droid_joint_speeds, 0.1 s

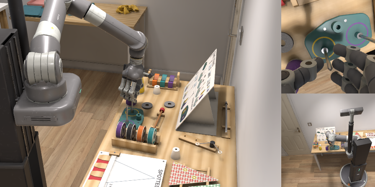R joints -97 65 -63 109 43 74 107, 369 355 112, -9 -12 -99, -57 -81 15, 15, tips 0 -20 176, 30 17 178, 0 18 178, -30 17 178. Torso joints 900. Base. Camera 417 -1145 1010, 0 86 -51, 100 1 1

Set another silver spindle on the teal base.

[-0.04, -0.36, 0.33, 0.16, -0.21, -0.79, -1.55, 0.90, 0.000, 0.000, 0.000, 0.000, 0.000, 0.000, 0.000, 0.000, 0.000, 0.000, 0.000, 0.000, -0.001, 0.000, 0.000, 0.00]
